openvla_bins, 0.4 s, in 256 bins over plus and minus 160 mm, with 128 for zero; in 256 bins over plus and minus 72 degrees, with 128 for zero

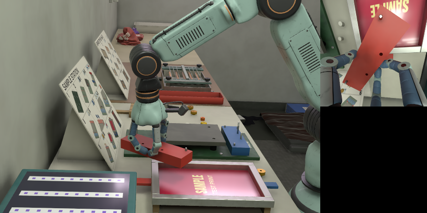R -22 115 1136, 6 90 42, -57 38 -73, 45, tips 0 -50 146, 10 18 141, -10 18 141. Base. Camera 561, 5 -95 -30

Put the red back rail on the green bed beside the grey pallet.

115 99 191 127 155 137 54 128 128 128 128 128 128 128 128 128 128 128 128
